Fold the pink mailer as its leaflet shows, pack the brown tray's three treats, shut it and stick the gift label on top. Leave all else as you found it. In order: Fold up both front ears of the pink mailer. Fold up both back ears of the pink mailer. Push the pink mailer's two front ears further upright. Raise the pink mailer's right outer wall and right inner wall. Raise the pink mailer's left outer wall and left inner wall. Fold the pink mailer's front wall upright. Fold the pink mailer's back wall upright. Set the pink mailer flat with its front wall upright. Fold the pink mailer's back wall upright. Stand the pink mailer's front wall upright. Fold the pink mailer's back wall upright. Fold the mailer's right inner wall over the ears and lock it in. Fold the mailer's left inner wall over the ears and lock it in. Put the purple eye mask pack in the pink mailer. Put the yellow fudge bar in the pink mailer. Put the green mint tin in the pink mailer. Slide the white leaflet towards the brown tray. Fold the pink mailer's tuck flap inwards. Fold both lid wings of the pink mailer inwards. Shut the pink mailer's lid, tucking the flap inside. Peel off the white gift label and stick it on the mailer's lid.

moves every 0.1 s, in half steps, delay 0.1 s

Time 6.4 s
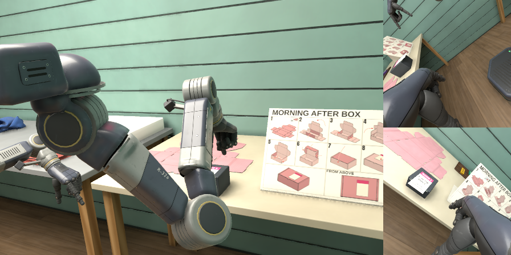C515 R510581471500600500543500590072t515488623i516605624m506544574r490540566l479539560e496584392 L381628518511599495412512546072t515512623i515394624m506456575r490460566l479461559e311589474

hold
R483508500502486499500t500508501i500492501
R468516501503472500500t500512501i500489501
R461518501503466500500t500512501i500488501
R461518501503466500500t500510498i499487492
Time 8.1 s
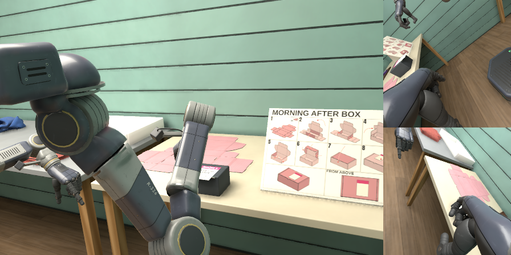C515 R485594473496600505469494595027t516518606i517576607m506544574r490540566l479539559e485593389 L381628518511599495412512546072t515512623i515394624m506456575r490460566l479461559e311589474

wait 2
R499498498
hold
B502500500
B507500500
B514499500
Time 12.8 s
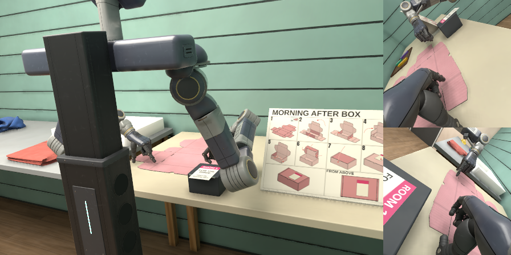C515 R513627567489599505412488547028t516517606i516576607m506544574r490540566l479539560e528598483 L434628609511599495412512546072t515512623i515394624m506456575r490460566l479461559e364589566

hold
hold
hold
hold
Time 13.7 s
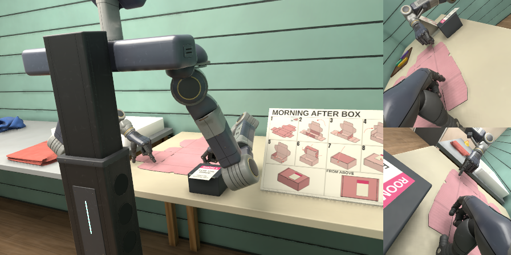C515 R513627567490599506412488547028t516517606i516576607m506544574r490540566l479539560e527599483 L434628609511599495412512546072t515512623i515394624m506456575r490460566l479461559e364589566

Lt500488501i500511501
Lt500488501i500512501
Lt500490498i499513492
Lt500489491i500514486
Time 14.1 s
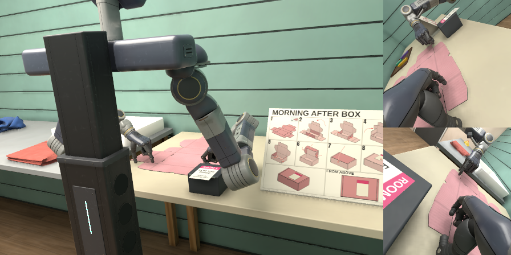C515 R513627567490599506412488547028t516517606i516576607m506544574r490540566l479539560e527599483 L434628609511599495412512546053t515500624i515407625m506456575r490460566l479461559e364589566

Lt501487483i501512483
Lt500490485i500503492
Lt499496492i500503496
Lt499499500
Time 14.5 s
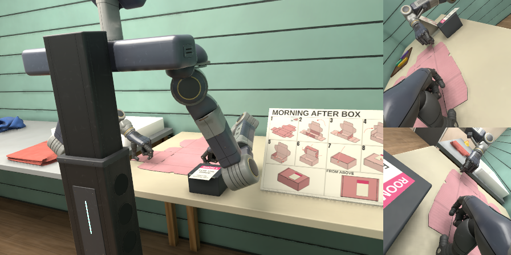C515 R513627567490599506412488547028t516517606i516576607m506544574r490540566l479539560e527599483 L434628609511599495412512546031t516485608i516421609m506456575r490460566l479461559e364589566

Lt500493500i501508497m501500497r500500498l500499499
Lt500497499i500501500m500500499r500500499l500499500
Lt501491496i501506498m500500497r500500498l500500498
Lt501502498i500497500m500500501r500500501l500500501
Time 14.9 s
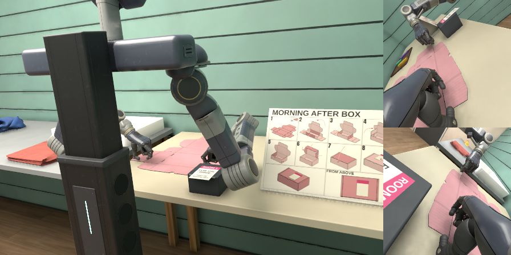C515 R513627567490599506412488547028t516517606i516576607m506544574r490540566l479539560e527599483 L434628609511599495412512546025t515481608i516426608m506456573r490460565l479460559e364589566

hold
Lm500500502
Lt500502500
hold
R499504498 L500506497
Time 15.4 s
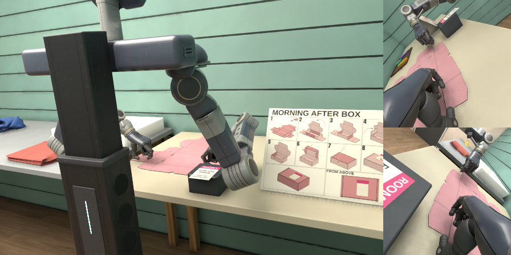C515 R513627567490599506412488547028t516517606i516576607m506544574r490540566l479539560e527599483 L434628609511599495412512546028t516483606i516424607m506456574r490460566l479461560e364589566

R496516501 L500516497
R494526502 L502526496
R494530502 L502528496
R496522501 L500522497
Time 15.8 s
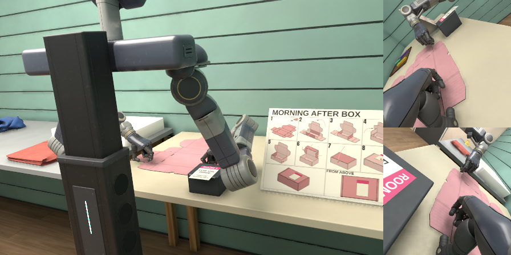C515 R512631567490599506412488547028t516517606i516576607m506544574r490540566l479539560e526599483 L434631609511599495412512546028t516483606i516424607m506456574r490460566l479461560e365590565

R499510498
hold
hold
R494502502 L506502495
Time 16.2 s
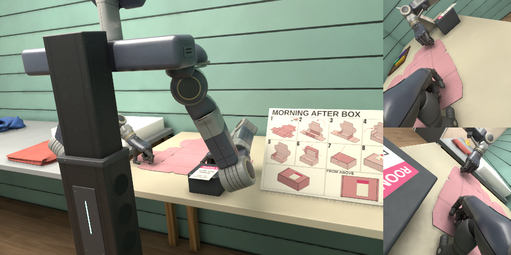C515 R512633567490599506412488547028t516518606i516576607m506544574r490540566l479539560e525600483 L434633609511599495412512546028t516482606i516424607m506456574r490460566l479461560e365590564

R486502505 L511504492t500501500
R483502507t500499500 L515504489
R485502506 L516502491
R491494504 L512494493t500501500
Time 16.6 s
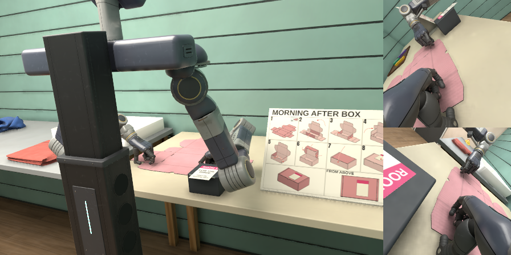C515 R510633569490599506412489547028t516517606i516576607m506544574r490540566l479539560e525600484 L436633608510599495412511546028t516483606i516423607m506456574r490460566l479461560e366591564

R492482503 L510484493
R490466503 L511468492
R484454505t499502499 L516454488t499498499
R473448510t499503499 L526446481499502498500t499497499e499488518
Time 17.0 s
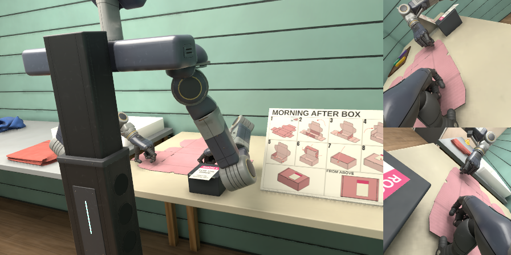C515 R509630569490599505412489547031t517514608i516576607m506544574r490540566l479539560e526599485 L437630608510599495412511546031t517486608i516423607m506456574r490460566l479461560e366591565

R459444518t499504498 L539444476t499495498e502488523
R440452527t499505498 L557454466t499494498e513496521
R430468529t499506498 L565468460t499494498e519502516
R433490517t499505498 L539490462t499494498
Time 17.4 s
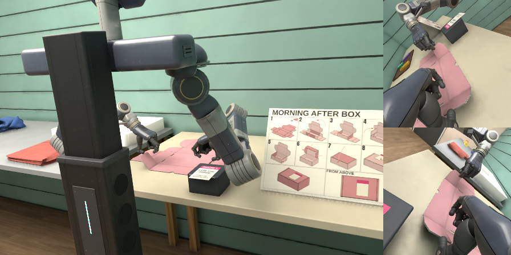C515 R500617574491599506412489547029t516516607i516576607m506544574r490540566l479539560e532596492 L445617603510599496412511546030t515484607i516423607m506456574r490460566l479461560e367588570

R447506499 L499508471
R452510486e479514488 L475510473t503500500
R454506482501500504500t503498501 L469508471t505503501
R459498481t502498501 L469506471t505504502
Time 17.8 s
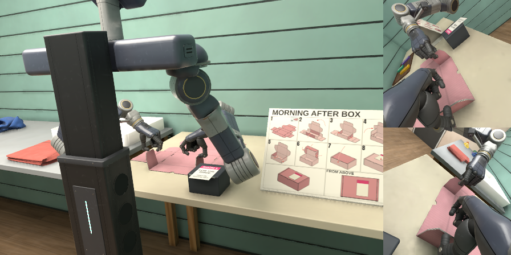C515 R489617574490599505412489547026t515520605i516576607m506544574r490540566l479539560e528599491 L445616598510599495412511547024t513479605i516423607m506456574r490460566l479461560e365591564

R460498482t502498501 L469500475t502503501
R458498484t501498501 L470500480t500502501
R461500487t500499500 L475500479
R460502500504500505500t499499500 L501502477496500495500t499501500
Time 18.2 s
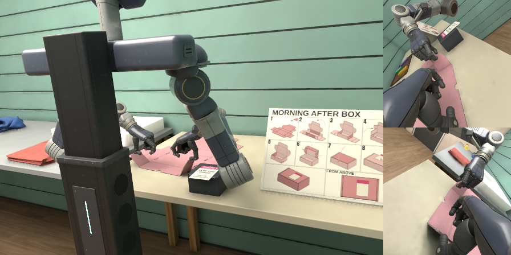C515 R481617571489599505412488547028t517518607i516576607m506544574r490540566l479539560e524600490 L439617593511599495412512547027t517482606i516423607m506456574r490460566l479461560e364592558

R459508512505500511500 L527508475495500489500
R465524516511500522500 L536524478489500481500
R472540513516500528500 L530538483484500472500
R479540508518500531500 L521538487484500467500e524520462
